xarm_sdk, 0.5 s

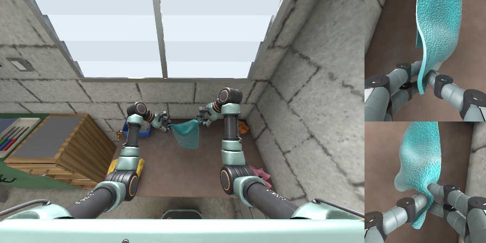R 577 -106 327, 20 39 -90, 94 19 29, 0, tips 0 -7 142, 12 10 145, -12 9 144. L 581 73 265, 16 -61 -77, -99 -11 -12, 0, tips 0 8 146, 12 -7 148, -12 -5 147. Base. Head 0 50. Camera 132 0 858, 64 0 -77, 0 -100 0
right.set_servo_cartesian([577.3, -106.5, 326.6, 162.0, -19.0, 107.4])
right.set_gripper_position(0)
right.move_thumb(0.0, -6.8, 141.8)
right.move_index(11.5, 9.9, 145.1)
right.move_middle(-11.5, 9.3, 144.5)
left.set_servo_cartesian([580.9, 73.4, 265.0, -171.0, -38.4, -89.5])
left.set_gripper_position(0)
left.move_thumb(0.0, 8.5, 145.9)
left.move_index(11.5, -7.1, 147.9)
left.move_middle(-11.5, -5.3, 147.0)
base.move(0.0, 0.0, 0.0)
head.move(0.1, 50.1)

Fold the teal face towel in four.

right.set_servo_cartesian([586.2, -101.5, 302.1, 168.4, -18.4, 93.9])
right.move_thumb(0.0, 14.6, 128.8)
right.move_index(11.5, -9.7, 134.6)
right.move_middle(-11.5, -9.7, 135.6)
left.set_servo_cartesian([587.4, 96.1, 292.6, -167.8, -24.6, -92.2])
left.move_thumb(0.0, -24.5, 123.7)
left.move_index(11.5, 20.4, 132.1)
left.move_middle(-11.5, 20.1, 131.9)
base.move(0.1, -0.1, 0.0)
head.move(0.0, 50.0)
